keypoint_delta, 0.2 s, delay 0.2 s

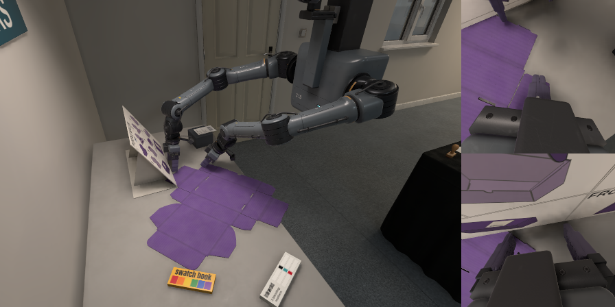R -284 732 1018, -12 99 -4, -41 -1 91, 94. L -125 739 1026, -58 81 13, 24 2 97, 0. Base. Camera 760, 1 55 84, 100 -2 0

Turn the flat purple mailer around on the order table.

R521502453499500501499499501 L510516500510505504507505495 B500500500
